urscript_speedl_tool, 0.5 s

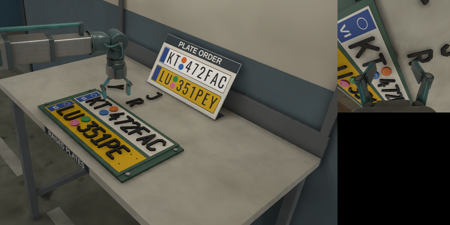R -160 668 1236, 0 100 0, 90 0 43, 85. Camera 710, 4 51 86, 100 -7 0

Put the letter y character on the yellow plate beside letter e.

speedl(in_tool([0.226, 0.065, 0.010, 0.01, 0.01, 0.21]), a=5)
rq_move(29)
